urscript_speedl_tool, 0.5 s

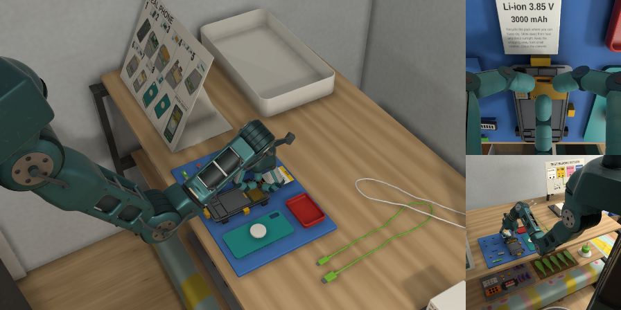R 11 1003 895, 1 100 1, -3 1 -100, 18, tips 0 -19 137, 17 10 137, -12 7 134. Base. Camera 1041, -4 70 71, 100 5 0

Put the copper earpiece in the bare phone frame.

speedl(in_tool([0.000, 0.010, 0.013, -0.01, 0.00, 0.00]), a=5)
rq_move(248)
set_thumb([0.000, 0.000, 0.000])
set_index([0.000, 0.000, 0.000])
set_middle([0.000, 0.000, 0.000])
set_base([0.000, 0.000, 0.000])
